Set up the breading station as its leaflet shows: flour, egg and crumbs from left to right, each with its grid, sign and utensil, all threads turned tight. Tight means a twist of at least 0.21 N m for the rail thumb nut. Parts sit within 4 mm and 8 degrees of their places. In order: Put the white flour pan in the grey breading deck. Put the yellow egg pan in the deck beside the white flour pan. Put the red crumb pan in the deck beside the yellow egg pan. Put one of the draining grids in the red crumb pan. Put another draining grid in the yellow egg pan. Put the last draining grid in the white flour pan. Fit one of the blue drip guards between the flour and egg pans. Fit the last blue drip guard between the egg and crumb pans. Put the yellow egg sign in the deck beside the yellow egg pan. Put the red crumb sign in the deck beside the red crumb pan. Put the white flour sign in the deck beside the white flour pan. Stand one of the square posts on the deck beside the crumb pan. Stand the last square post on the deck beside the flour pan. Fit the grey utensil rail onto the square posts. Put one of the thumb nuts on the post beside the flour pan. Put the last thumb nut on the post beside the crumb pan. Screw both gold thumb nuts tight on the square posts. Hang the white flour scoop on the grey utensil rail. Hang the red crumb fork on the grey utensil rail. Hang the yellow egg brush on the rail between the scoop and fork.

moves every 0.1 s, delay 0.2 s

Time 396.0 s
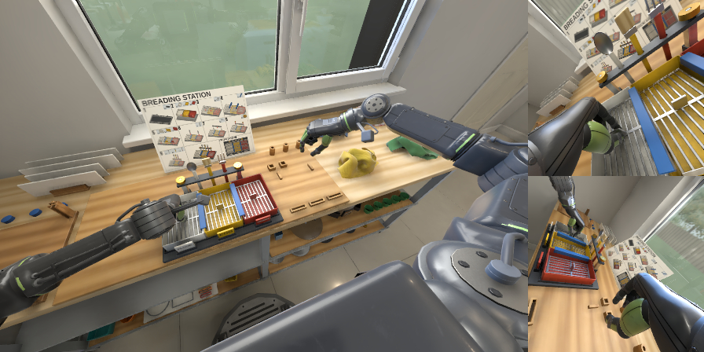C549 R540598369477597507406476526011t515528624i515565626m506544574r490540566l479539560e615557300 L435630324498600504545505411000t515460624i517446625m506456567r490459558l479459553e383584255

hold
hold
Lm500499499r500498499
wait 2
Lt501494498i501506498
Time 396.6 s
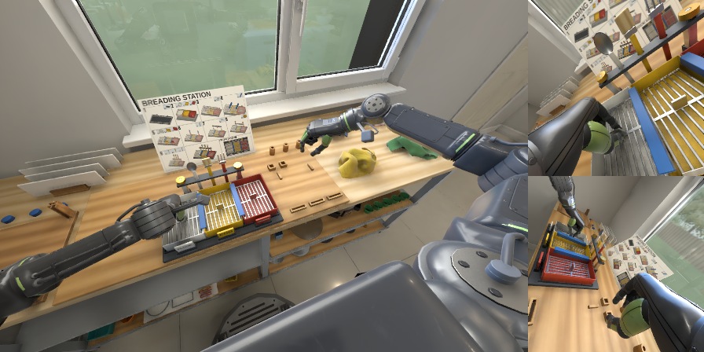C549 R540598369477597507406476526011t515528624i515565626m506544574r490540566l479539560e615557300 L435630324498600504545505411000t515460624i517446625m506455563r490457556l478458551e383584255

Lt500499500i500501500r500501500
Lt500502500i500498500
Lt500504500i500496500
Lt500509500i499491500m500500502r500501502l500501501
Lt500517500i498484500m500503504r500501504l500502504
Lt500514500m500500505r500503504l500501503
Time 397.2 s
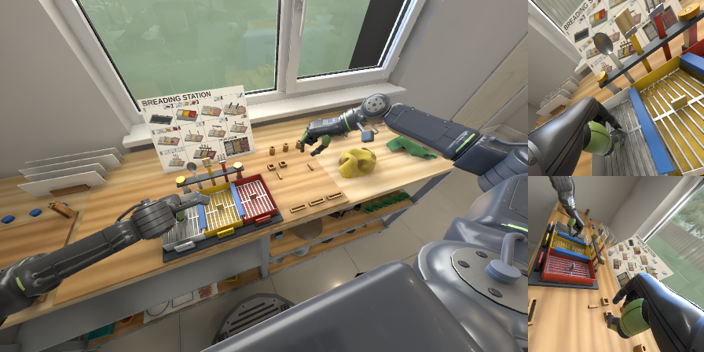C549 R540598369477597507406476526011t515528624i515565626m506544574r490540566l479539560e615557300 L435630324498600504545505411000t515463624i517442625m506455563r490458556l478458551e383584256

Lm500500507r500501506l501501505
Li500498500m500500506l501501504
Lm500501505r500499503l501501504
Lm500500502r500500502
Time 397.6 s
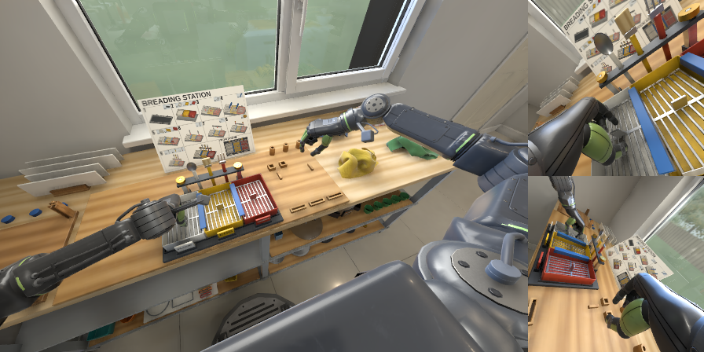C549 R540598369477597507406476526011t515528624i515565626m506544574r490540566l479539560e615557300 L435630324498600504545505411021t515478624i515428625m507456570r490460562l478460556e383584256

Lm500500502r500500502
Ll500500501
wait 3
L499493498
L499480498
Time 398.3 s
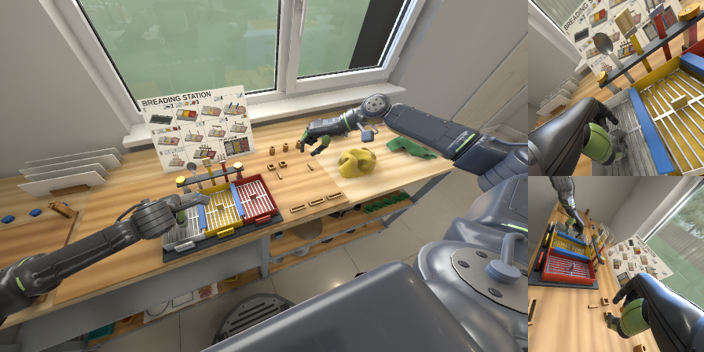C549 R540598369477597507406476526011t515528624i515565626m506544574r490540566l479539560e615557300 L435630324498600504545505411022t515479624i515427626m507457574r490460566l479461560e383584256

L499466498e496484507
L498456497e494478508
L492453491e491476501
L481455482
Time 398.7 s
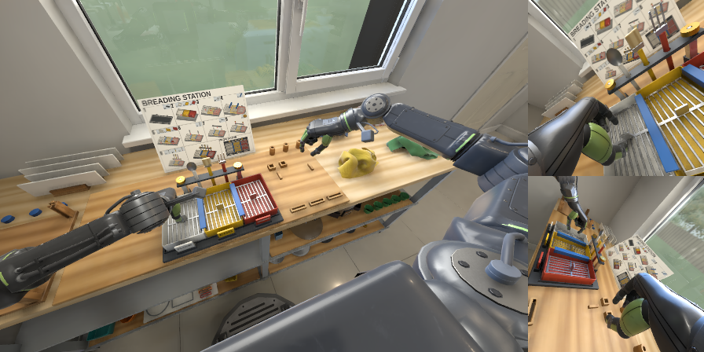C549 R540598369477597507406476526011t515528624i515565626m506544574r490540566l479539560e615557300 L435620324498600504545505411022t515479624i515427626m507457574r490460566l479461560e382580257

L471466473
L464481467
L462493466
L465498469
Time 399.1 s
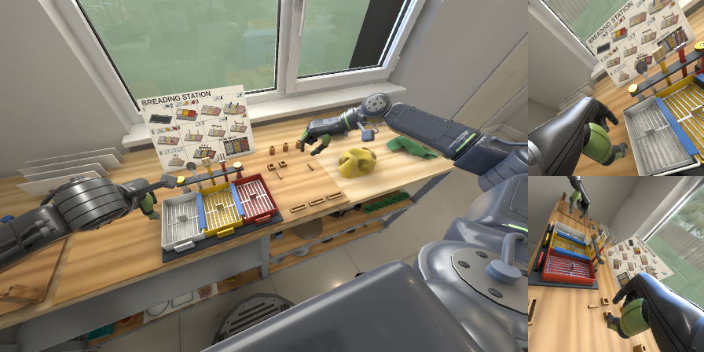C549 R540598369477597507406476526011t515528624i515565626m506544574r490540566l479539560e615557300 L425603316498600505545505411022t515479624i515427626m507457574r490460566l479461560e375570251

L471501474
L479503480
L486503487
L493502493
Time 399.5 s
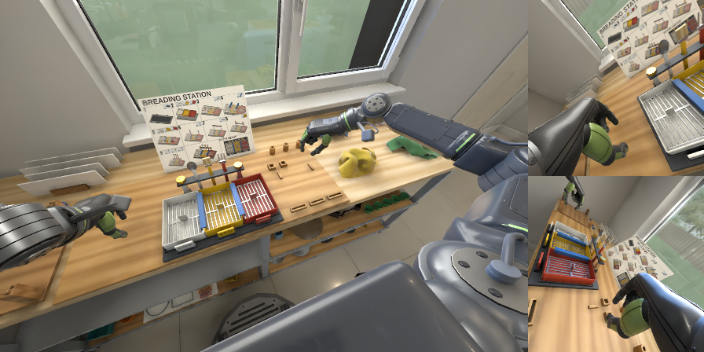C549 R540598369477597507406476525011t515528624i515565626m506544574r490540566l479539560e615557300 L411603304498600504545505411022t515479624i515427626m507457574r490460566l479461560e368564228

hold
hold
R500498499
hold
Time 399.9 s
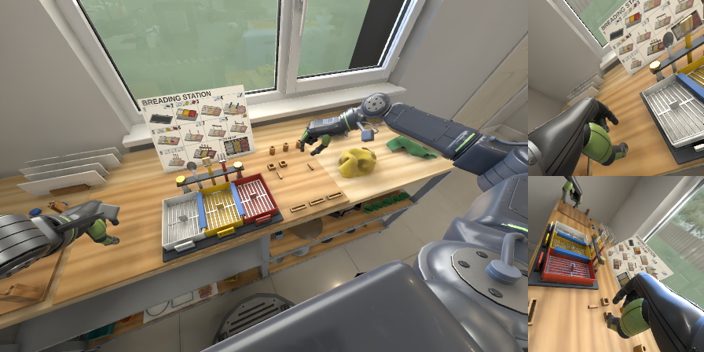C549 R540598370477597507406476526011t515528624i515565626m506544574r490540566l479539560e615557300 L409604301498600504545504411022t515479624i515427626m507457574r490460566l479461560e367563221

hold
hold
hold
hold
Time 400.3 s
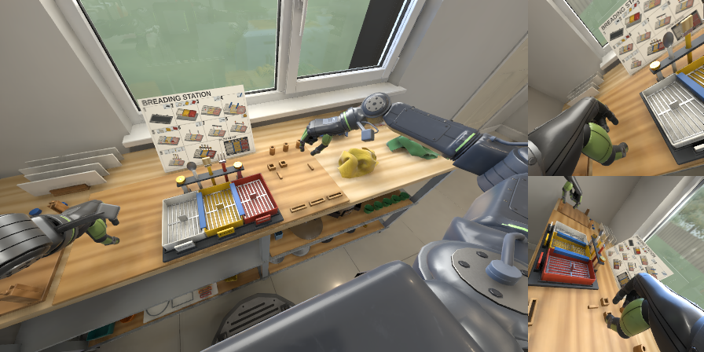C549 R540597370477597507406476526011t515528624i515565626m506544574r490540566l479539560e615557300 L409604302498600504545504411022t515479624i515427626m507457574r490460566l479461560e367563221

hold
hold
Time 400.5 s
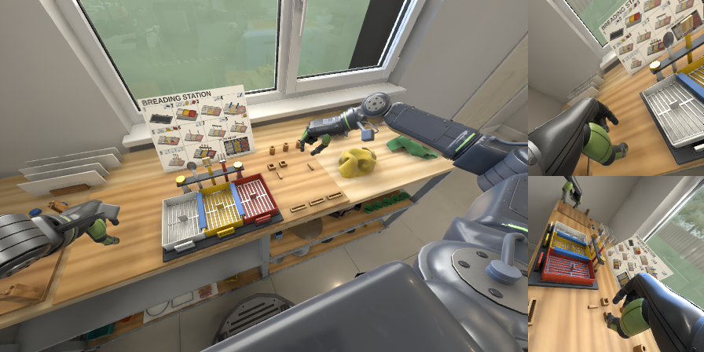C549 R540597370477597507406476526011t515528624i515565626m506544574r490540566l479539560e615557300 L409604302498600504545504411022t515479624i515427626m507457574r490460566l479461560e367563221

hold
L500499499
done
